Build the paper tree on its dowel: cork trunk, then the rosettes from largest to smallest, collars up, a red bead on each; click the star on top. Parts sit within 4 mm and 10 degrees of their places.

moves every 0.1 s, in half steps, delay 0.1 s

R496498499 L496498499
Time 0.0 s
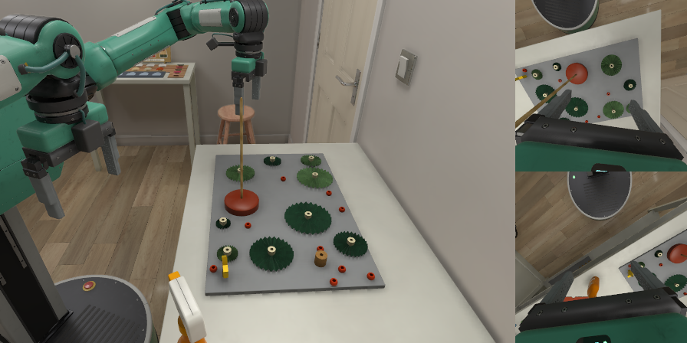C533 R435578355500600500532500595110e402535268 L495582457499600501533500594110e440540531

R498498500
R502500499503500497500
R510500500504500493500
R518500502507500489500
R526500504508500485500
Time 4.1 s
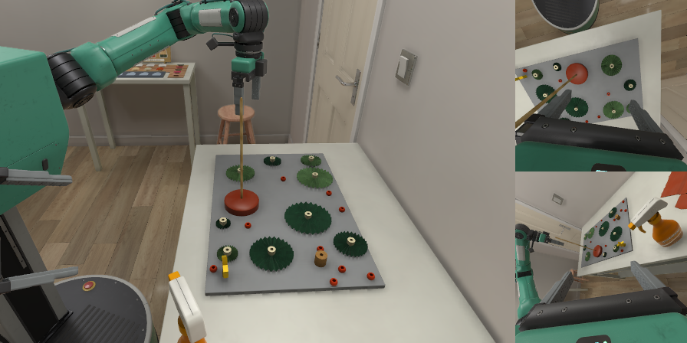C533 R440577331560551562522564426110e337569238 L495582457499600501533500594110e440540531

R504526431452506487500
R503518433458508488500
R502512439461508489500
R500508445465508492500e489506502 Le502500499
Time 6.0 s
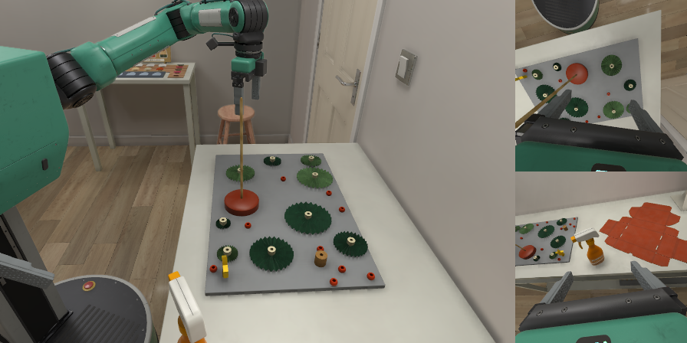C533 R442584302575564514519500402110e327568239 L494582457499600501533500594110e440541531

B500503500
B499512500
B497524501
B495536501
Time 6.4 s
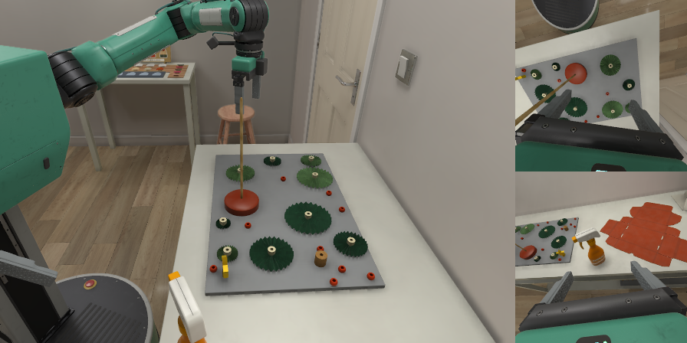C533 R442585304575564515519501402110e328568241 L495581459499600501533499594110e441541533

B494545502
B493553502
B493558502
B492563502
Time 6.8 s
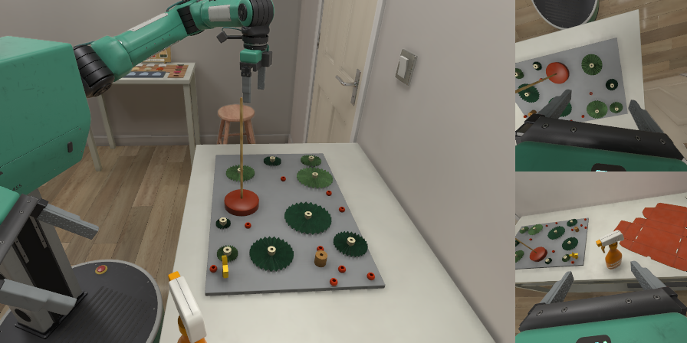C533 R447584326575564515519500402110e333568259 L499582481499600501533500594110e444541552

B492563502
B492563502
B493559503
R499498498 B493554503
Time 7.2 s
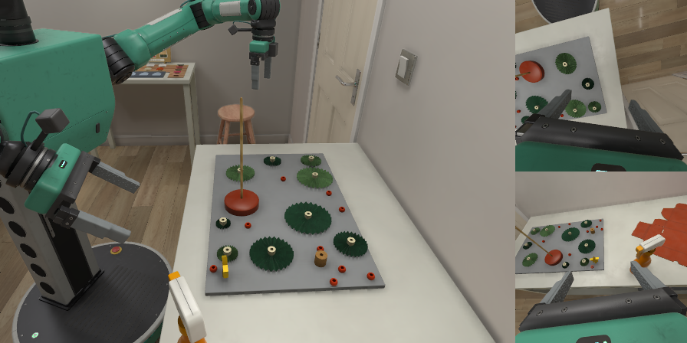C533 R453584354575564515520500402110e339568286 L505582510499600501532500595110e449541580

B494545502
B496535501
B497525501
B499514500
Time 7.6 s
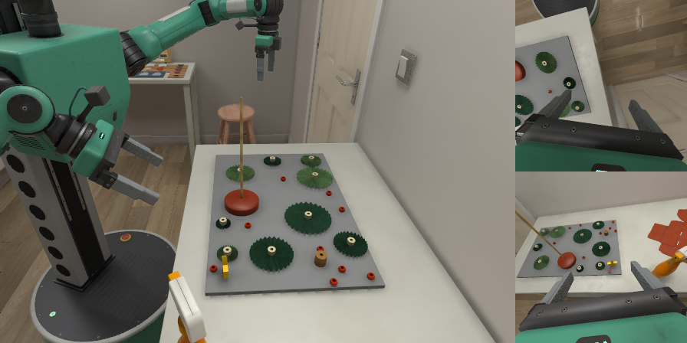C533 R458584374575564516520500402110e345568309 L508582530499600500532500595110e452540603

hold
hold
hold
hold
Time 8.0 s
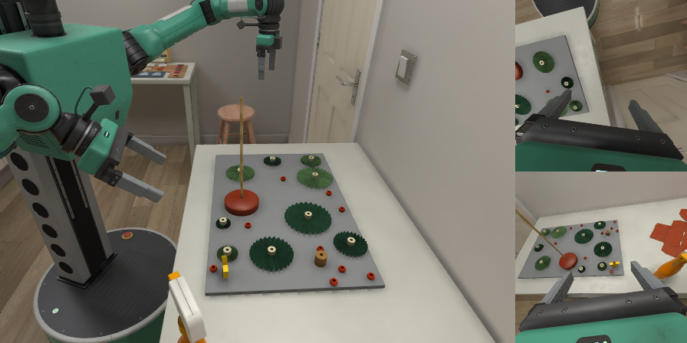C533 R458584374575564516520501402110e345568310 L508582530499600501532499595110e453540604

hold
hold
hold
hold
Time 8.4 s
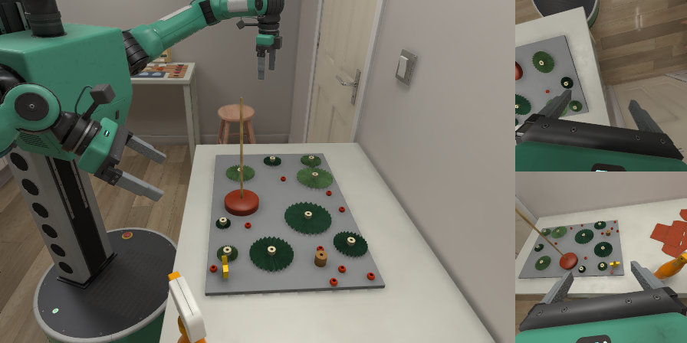C533 R458584375575564516520500402110e345568310 L508582531499600501532500595110e453541604

hold
L500500498500500498500
L507502496500500494500
L514504493499500489500
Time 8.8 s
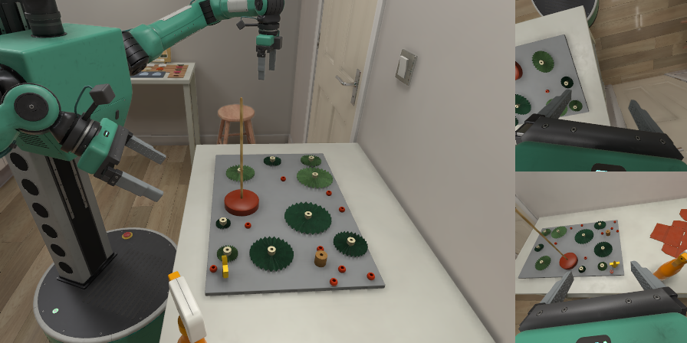C533 R458584375575564516520500402110e345568310 L509582530501600501532499595110e453541604

L519504488498502483500
L524504485499502479500e507510498
L532504481498504477500e509514498
L537504476495504472500e509516498
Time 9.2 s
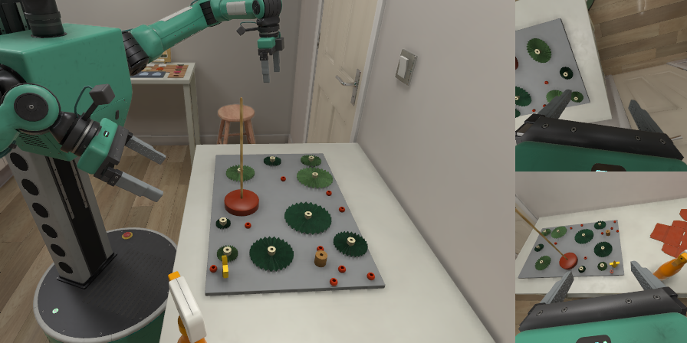C533 R458584375575564516520500402110e345568310 L514583527513599500533496594110e454542604

L542500471494506466500e506514500
L544494466493508461500e507512498
L545486460492510459500e509518498
L545480452489514454500e509520498
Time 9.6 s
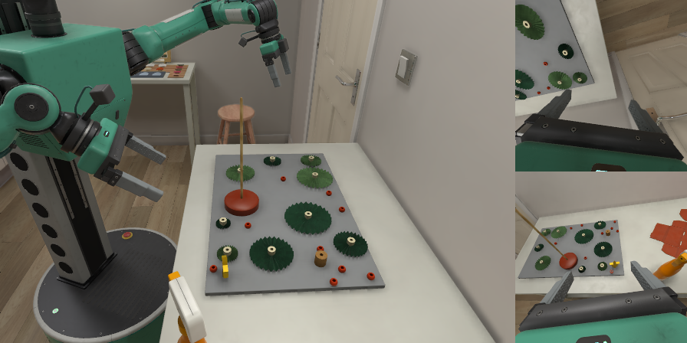C533 R458584375575564516520500402110e345568310 L525583519542590492537491593110e456546603

L542472447487518451500e506520500
L536460439486520449500e506522500
L527450433486522447500e508526500
L517440430485526445500e506524500
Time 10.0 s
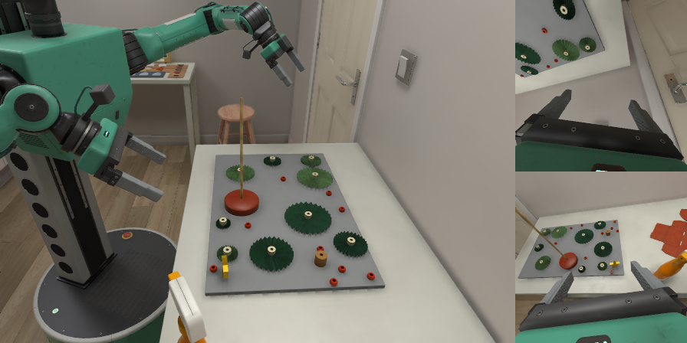C533 R458584375575564516520500402110e345568310 L533577508567571478544486588110e456549603

L510430436483528444500e501526502
L504422450483526444500e496528507
L505418470485520445500e490528514
L508416494487514445500
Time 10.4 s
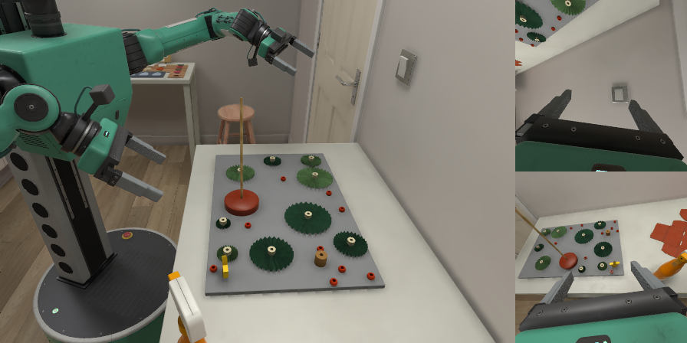C533 R458584375575564516520500402110e345568310 L535561495583536457553475581110e457555604

L508418510488512448500
L503420519490510448500
L492426523497512448500
L483436520502512449500
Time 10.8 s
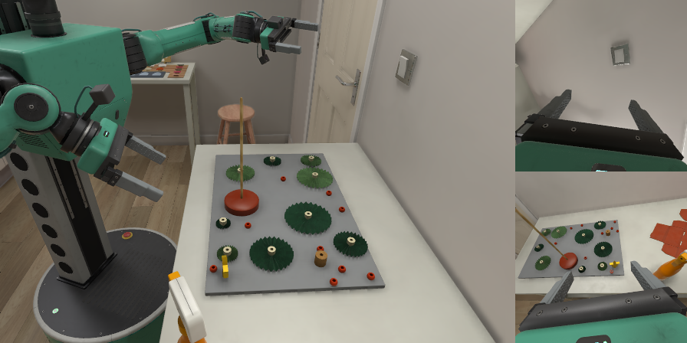C533 R458584375575564516520500402110e345568310 L536542497584494446547459578110e451561610

L475446518508514452500
L468458513514514454500
L463472509521514458500
L456488501529516458500
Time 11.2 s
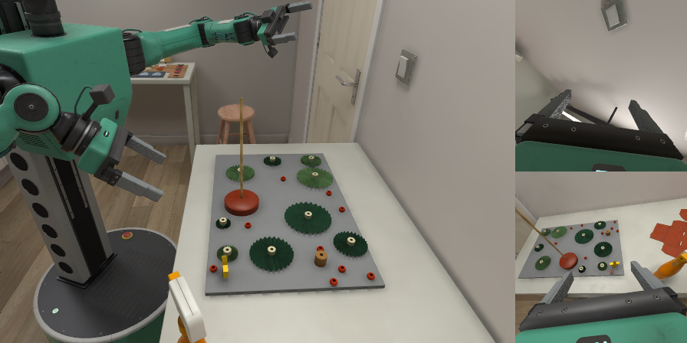C533 R458584375575564516520500402110e345568310 L531534500574474438538440570110e446564613

L450508487539516458500
L442530469550518455500
L433548454563520448500
L428568451572520444500
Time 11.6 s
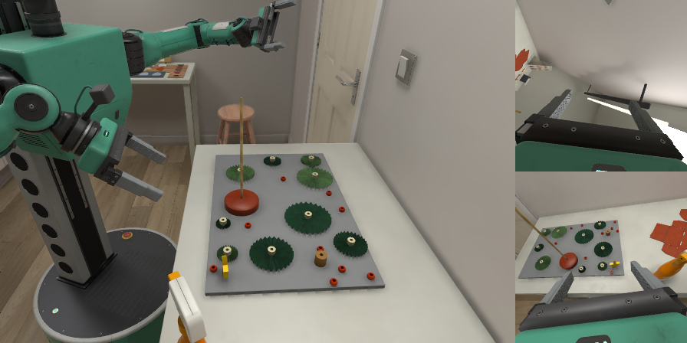C533 R458584375575564516520500402110e345568310 L518539494553478418516408535110e439567617

L429582453574520442500
Re502498500 L438590466574520444500e500504500
L450596479573518446500
L464596495571516448500
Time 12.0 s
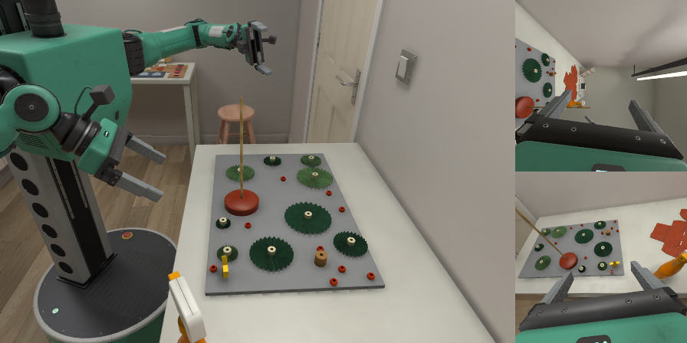C533 R458584375575564516520500402110e345568310 L505557487537505407480403486110e438566617

L473588508566516451500
L482582516561514455500
L490576524558512459500
L497568530555510462500
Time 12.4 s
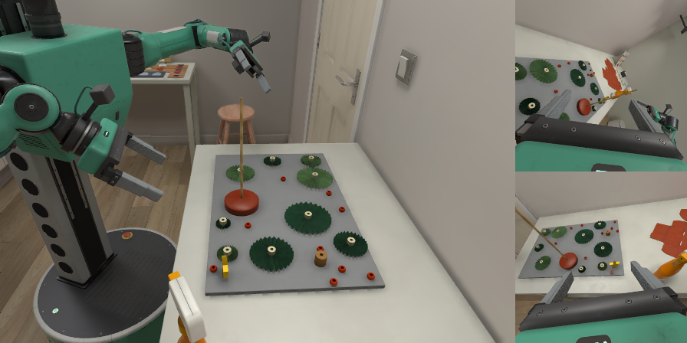C533 R458584375575564516520500402110e345567310 L501576489535536414444434450110e437567618

L502556532549506467500
L506546533544506472500
L506536533539506475500
L507528531534504478500
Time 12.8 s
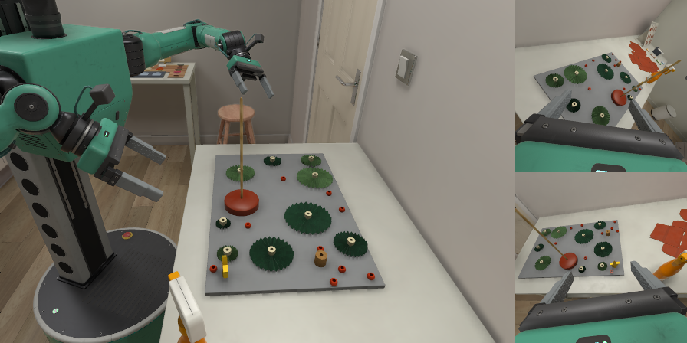C533 R458584375575564516520500402110e345567310 L502588496542555428429471436110e437567618

L507522529530502481500
L506516524524502485500
L506512518519502490500
L503508513512500493500
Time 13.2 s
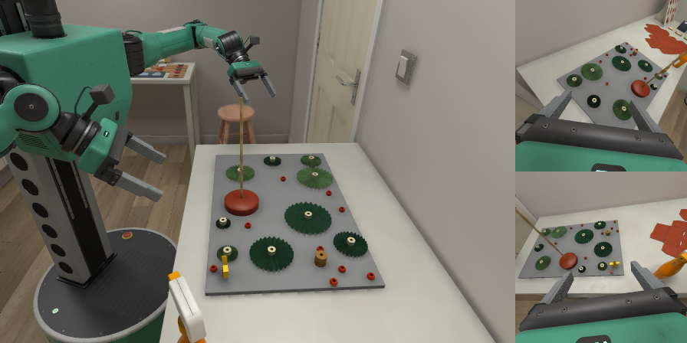C533 R458584375575564516520500402110e345567310 L504594502549564441425496434110e437567618

L500504508507500496500
hold
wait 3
L498496500
Le500508500
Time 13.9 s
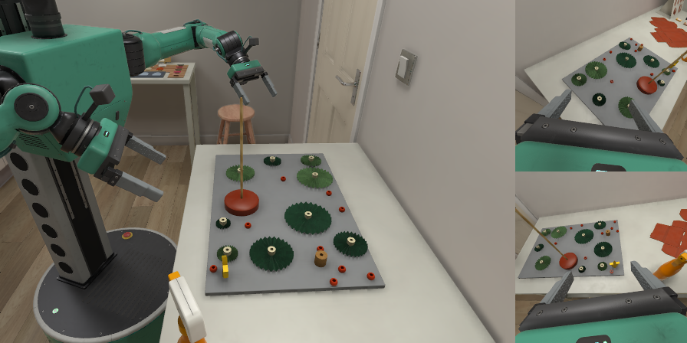C533 R458584375575564516520500402110e345567310 L504594503550565443425500434110e437567618

L496496501
hold
hold
hold
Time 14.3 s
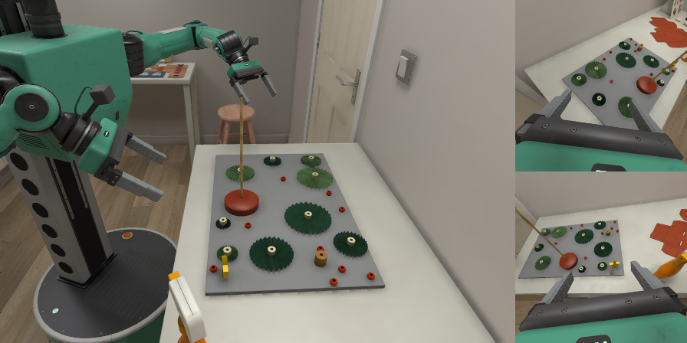C533 R458584375575564516520500402110e345567310 L504594503550565443425500434110e436568618

E493499
E470495
E439490
E413485
E403483
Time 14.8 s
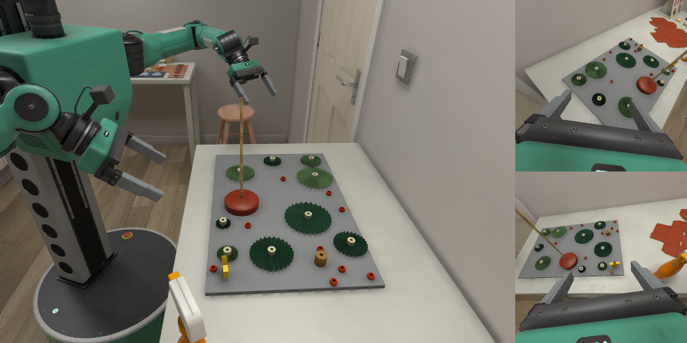C533 R458584375575564516520500402110e345567310 L504594503550565443425500434110e436568618

E415485
E444490
hold
hold
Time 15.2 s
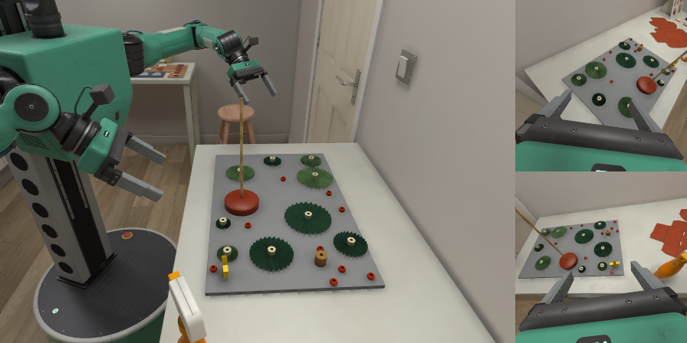C533 R458584375575564516520500402110e345567310 L504594503550565443425500434110e436568618

hold
hold
hold
hold
R506504500500500500497
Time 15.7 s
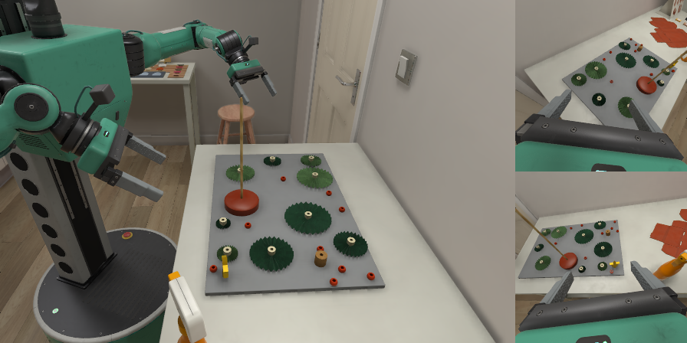C533 R458584375575564516520500402110e345567310 L504594503550565443425500434110e436568618

R517510502
R536522503498498501497
R552534502 L500500500
R567546502500498500497
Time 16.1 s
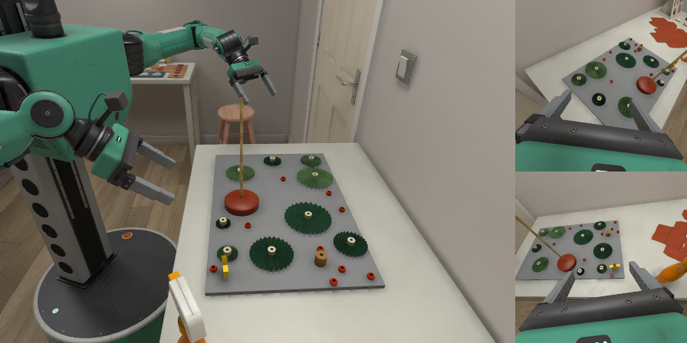C533 R464588375575565516521500402104e350569310 L504594503550565443425500434110e436568618

R575550502
R580552503499496498497 L496498501499500498500
R580550503e569520508
R580550503500498500497e570522512
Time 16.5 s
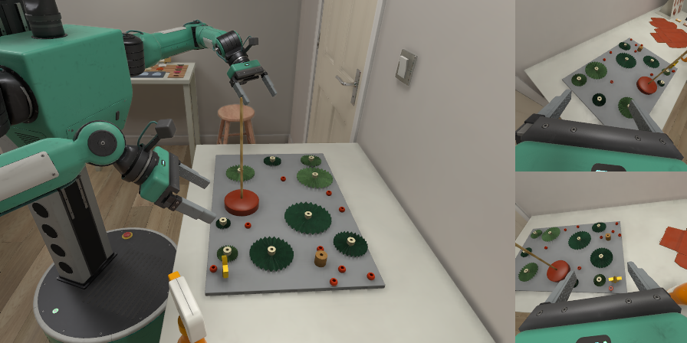C533 R484601376574564518524500403098e368575311 L504594503551564443425500434110e436568619

R582550503500498500500e571524516
R581552501500496500497
R581552501
R582552503499498498497
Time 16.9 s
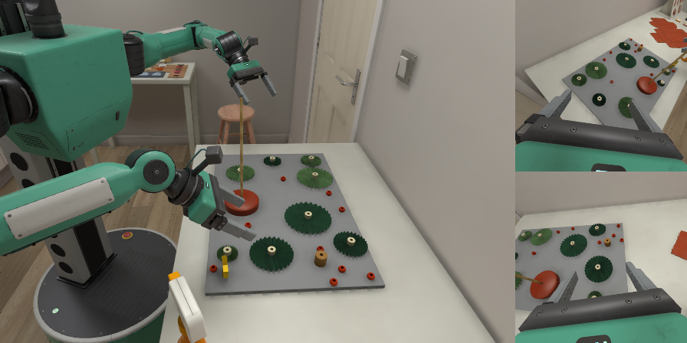C533 R500611376573565520526500403092e379579314 L504594503551564443425500434110e436568619

R580550503499498498500
R579552501500498500497
R579550501500498500500
R571544501499498498497e559516534
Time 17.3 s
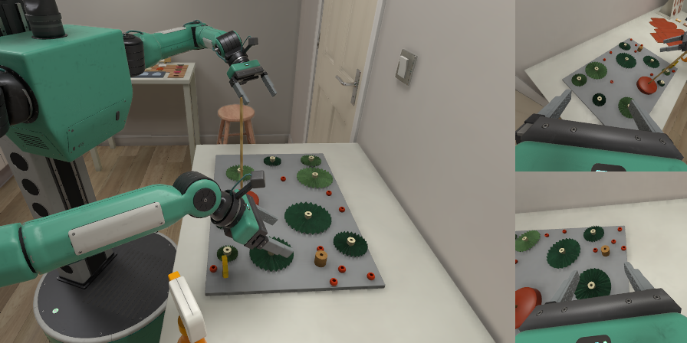C533 R518623377573565521528500404086e394585320 L504594503551564443425500434110e436568619

R558536501499498498500
R539522500499498498497 L498498499
R523514500
R510504499500500500497
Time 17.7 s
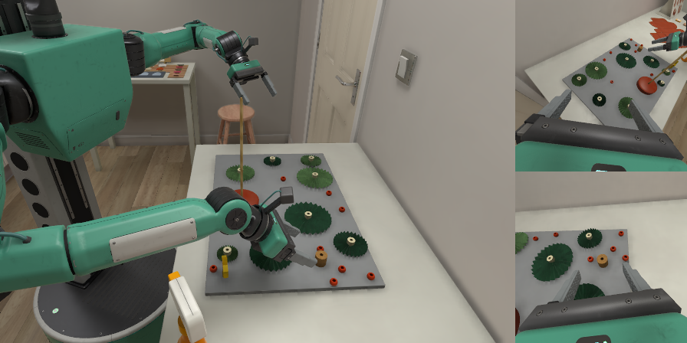C533 R530630378573565522530500404080e404588326 L504594503551564442425500434110e436568619

hold
R498498499500500500497
R498498499
R498498499500500500497
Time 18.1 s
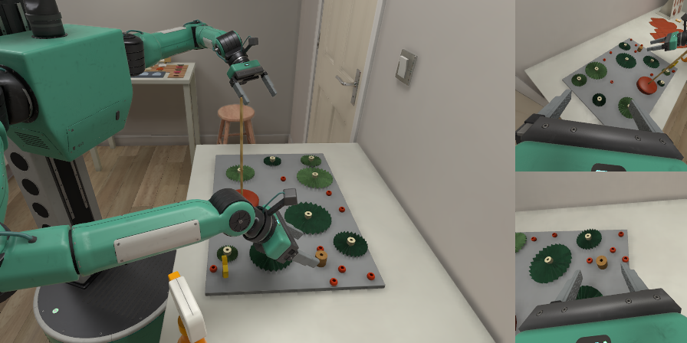C533 R531631377573565522530500404074e405589327 L504594503551564442425500434110e436568619

hold
R498498501499500498497
hold
R498498499500500500497
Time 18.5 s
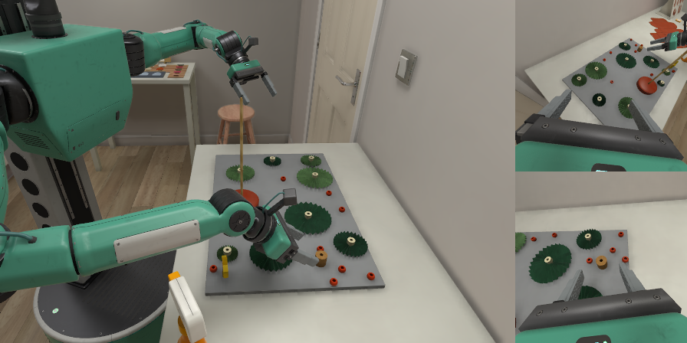C533 R531631378573564522530499404068e405589327 L504594503551564442425500434110e436568619

hold
R498498501500500500497
R498498501
R498498501500500500497
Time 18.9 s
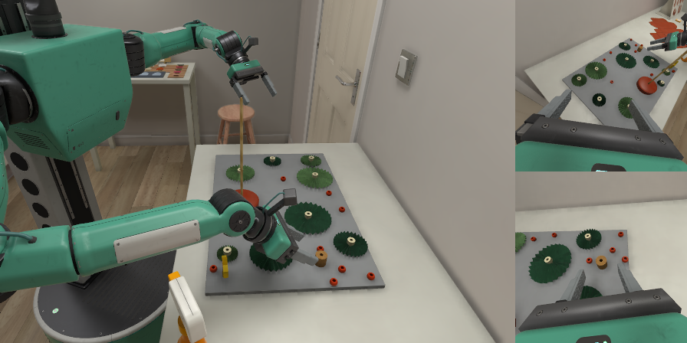C533 R531631377573565522530500404062e405589327 L504594503551564442425500434110e436568619

hold
R498498501500500500497
hold
R498498499500500500497
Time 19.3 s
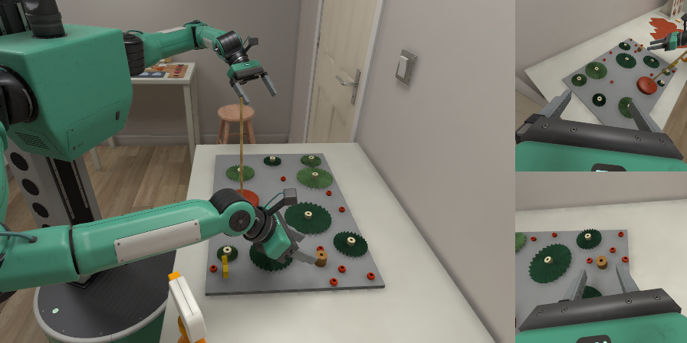C533 R531631378573565522530500404056e405589327 L504594503551564442425500434110e436568619

hold
R498496499500500500497
hold
R498498501500500500497
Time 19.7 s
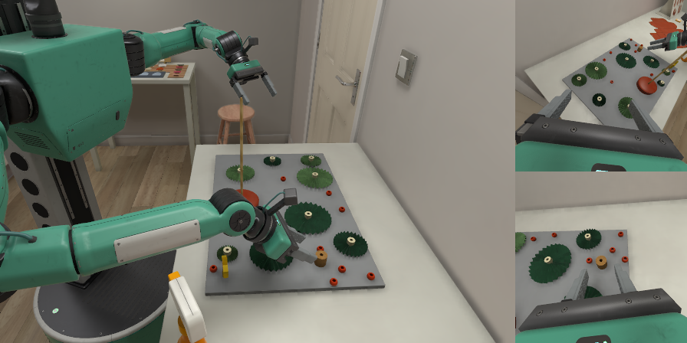C533 R531631377573565522530500404050e405589327 L504594503551564442425500434110e436568619

hold
R498500501500500500497
hold
R498498501499500498497
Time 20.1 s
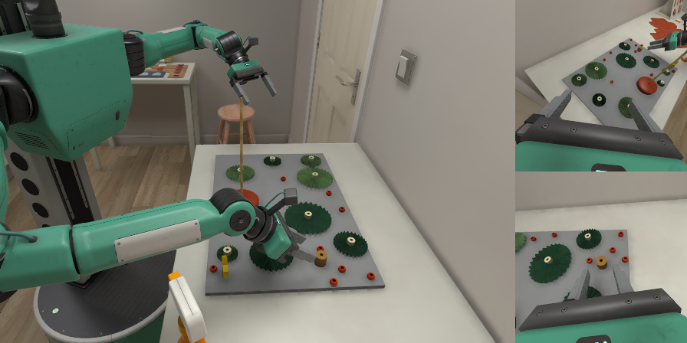C533 R531631377573565522530500404044e406589327 L504594503551564442425500434110e436568619

hold
R498498499502500499495 L498498499500500500496
R502500499 L502502491
R509506502 L505506480499502502496
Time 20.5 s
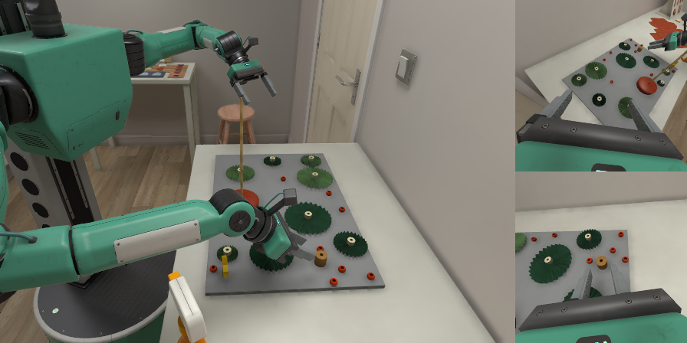C533 R531631377573565523530500404036e405589327 L504594503551564442425500434106e436568619

R521516507 L512516459499506502496
R530524510 L519526441500510500496
R532528512 L527534426500512500496
R532526510500502500496 L529538415500514500496
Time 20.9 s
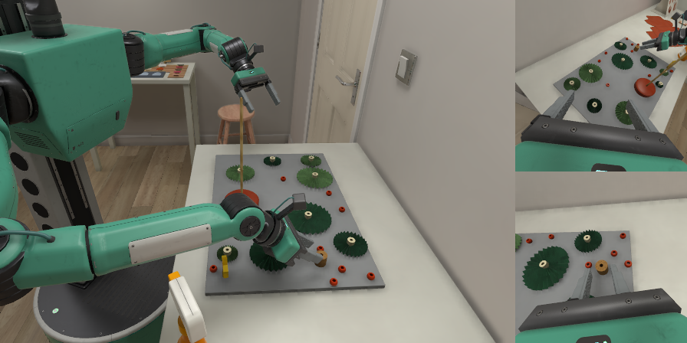C533 R537636380573565523530500405036e411592331 L509600491546564439421499439098e449570611

R523520508 L529540409500514500496
R512514505500500500496 L530538411499514498496
R502506499500500500496 L530538411499514498496e570520429
R498498501499500498496 L530538411500514500496
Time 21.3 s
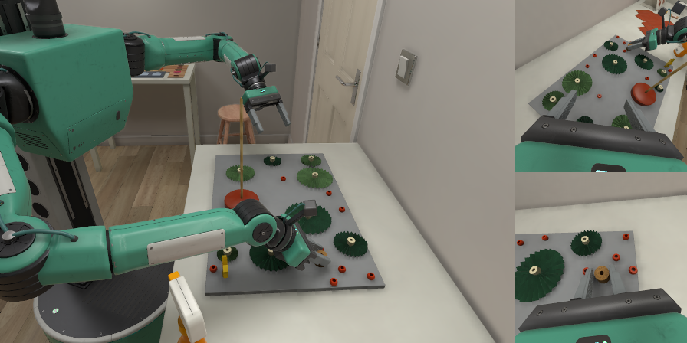C533 R541640381573565522529500404028e414593334 L515608473540564435415499447090e462575600

R498496501499500498496 L530538411500514500496
R498498501500500500496 L530538413499514498496
L532538412499514498496
R498498501500500500496 L530538413500514500496
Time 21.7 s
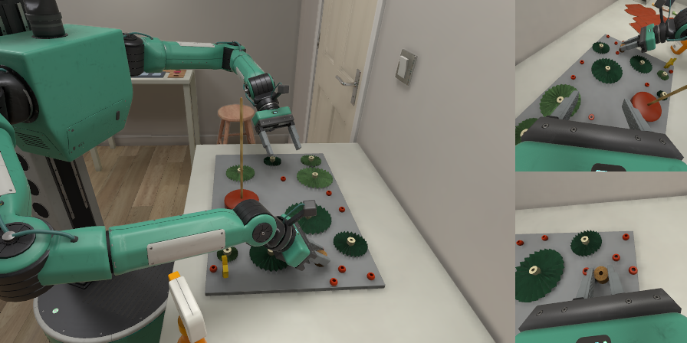C533 R541640381573565522529500404024e414594335 L523618451532564430409499458082e478581579

R498498501500500500505 L530540411500514500496e542518412
R498496501 L530538413499514498496
R498488501 L530534419499512498496
R496474501 L525530433500510500496
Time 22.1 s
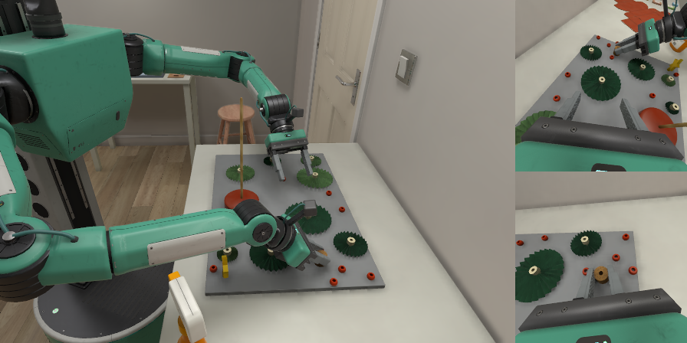C533 R541639381573565522529500404024e414593335 L529626434525564428406499467074e484584565

R491452506500498500500 L516518454500508500496
R487430512 L507510473500504500496
R476416525500496500500e499462488 L503504489499502498496
R465412539500492500500e494458485 L499500498499500498496
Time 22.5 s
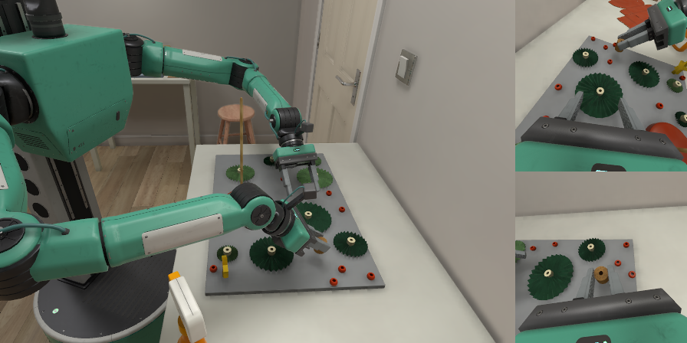C533 R538625383573565523531500405024e413587332 L533631425521564426404499472066e488588552

R460412544500490500500e494462487 L498498501500500500496
R456412545500490500500e495464489 L498498501500500500496
R455414548500490500500e495466491 L498496501500500500496
R457416547500490500500e498466494 L499496502500500500496
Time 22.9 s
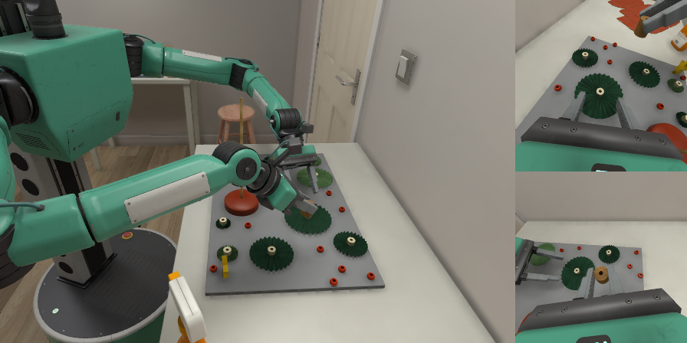C533 R529607393571564528537500407024e411579328 L533631424521564426404499472058e488588552

R457414547500490500500e501466498 L499498502500500500496
R455414550500490500500e504464501 L498498501500500500496
R455414548500490500500e504462501 L498498501500500500496
R455416548500490500500e504462501 L498498501500500500496
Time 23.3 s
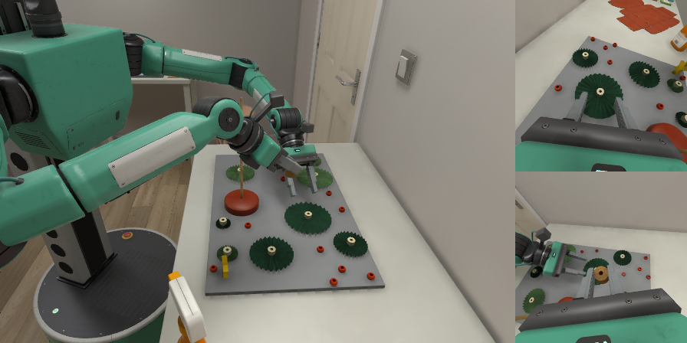C533 R521590402569565533543499410024e410572328 L533630425521565426404499472050e488588552

R457416547500490500500 L496498501500500500496
R457414547501490502500 L498496501499500498496
R455416548501490502500 L498500501500500500496
R457416547500490500500 L498498501500500500496
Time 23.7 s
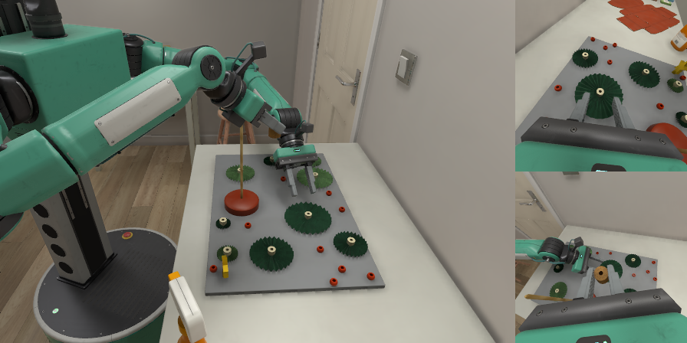C533 R510570413566565538551500414024e412561329 L533631425521565426404499472042e488588552

R452422552500490500500 L498498501500500500496
R447428558500488500500 L498498501500500500496
R445454558500490500500e509470512 L498498501500500500496
R447480556500490500500e504480505 L498498501500500500496
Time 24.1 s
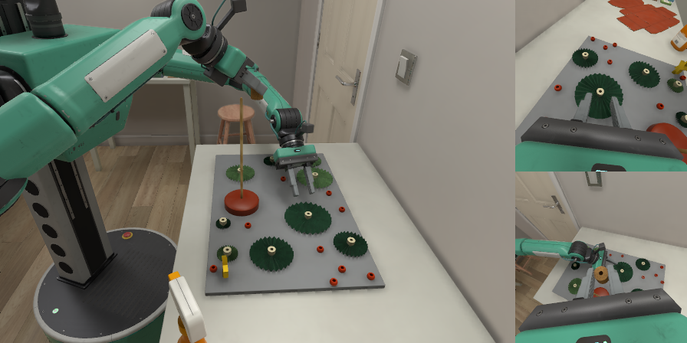C533 R501556424563565543557500418024e414555331 L533630425521565426404499472034e488588552

R458498543e505496505 L498498501500500500496
R474506526502496499500e505506503 L498498501500500500496
R489504511
R495502504
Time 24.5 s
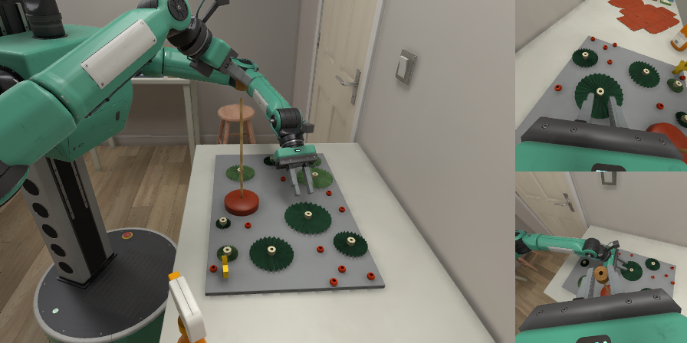C533 R494556432561564546560500420024e414552332 L533630425521565426404499472028e488588552

L496498501
hold
hold
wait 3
R498506501 L501502496
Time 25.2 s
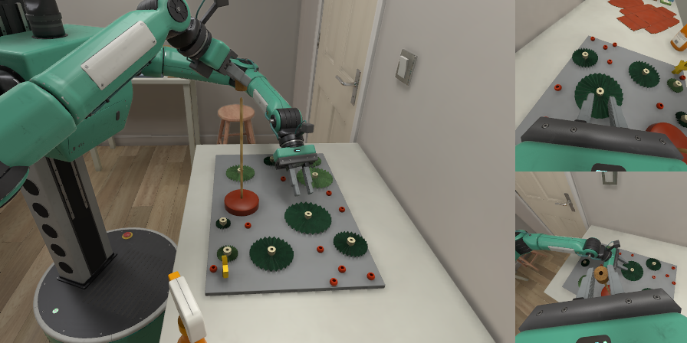C533 R493556432561564546560500420024e414552332 L533631425521565426404499472028e488588552

R498514501 L503508489
R498520501 L504516478
R496522501 L506522469
R496524501 L507526465
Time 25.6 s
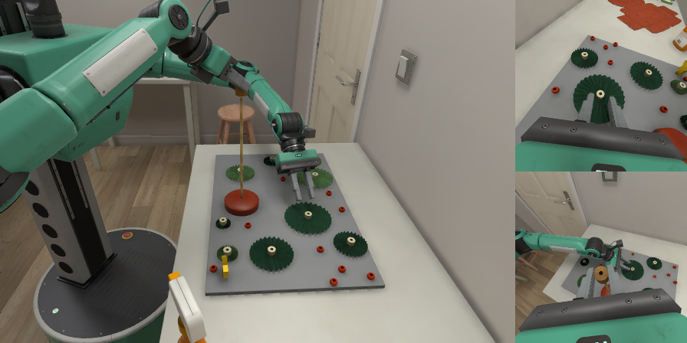C533 R493561432561564546560500420024e414555331 L534634420520565426404499472028e488590547

R498528499 L508526469499500498497
R498544501 L504522478499500498496
R498560501 L503512487
R496578501 L500504494500498500497
